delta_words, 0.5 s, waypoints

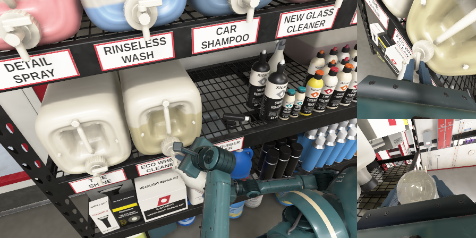R 50 800 505, -96 -26 -6, 7 0 -100, 77. L -29 563 475, -48 61 63, 55 -35 76, 14. Camera 1552, -4 65 76, 100 7 0

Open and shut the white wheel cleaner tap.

R right 0 close 10 L left 3 down 1 near 2 tipaway 0 close 5
